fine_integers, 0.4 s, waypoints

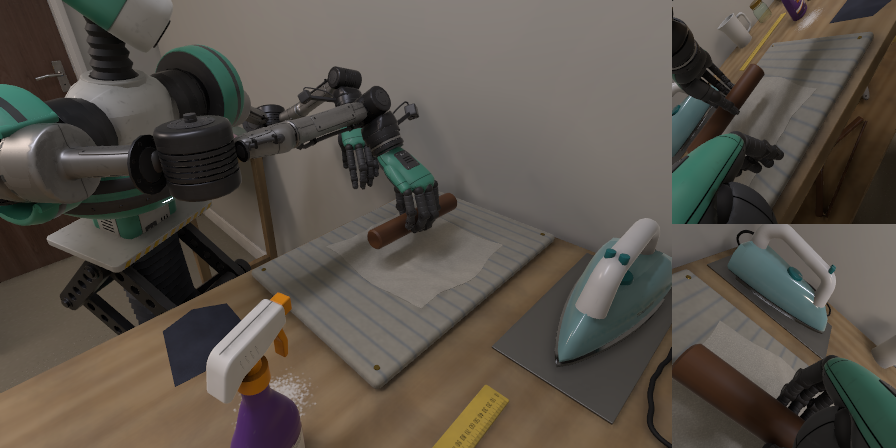R 561 136 87, 0 0 -100, 90 -43 0, 32, tips 15 23 124, 21 71 125, 4 71 125, -13 70 121, -27 68 109. L 375 293 87, 0 1 -100, -57 82 1, 96, tips 15 12 123, 21 -106 124, 4 -106 125, -13 -107 122, -28 -104 102. Base. Camera 686 -498 467, -35 78 -52, 92 39 -5
56114,13642,8664,-26561,-16767,-6,3228,1509,2342,12440,2056,7085,12534,390,7054,12531,-1268,7013,12134,-2734,6762,10940,37463,29266,8749,-9406,29948,123,9600,1501,1198,12309,2111,-10566,12424,395,-10620,12530,-1256,-10691,12154,-2815,-10439,10221,0,0,0

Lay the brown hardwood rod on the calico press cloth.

56143,13863,5848,-26237,-17137,-61,1755,1518,5361,11436,2027,5449,12117,402,6031,12212,-1175,6446,11984,-2723,6799,10937,37444,29282,8741,-9407,29949,116,9600,1501,1198,12309,2111,-10566,12424,395,-10620,12530,-1256,-10691,12154,-2815,-10439,10221,-2,3,4
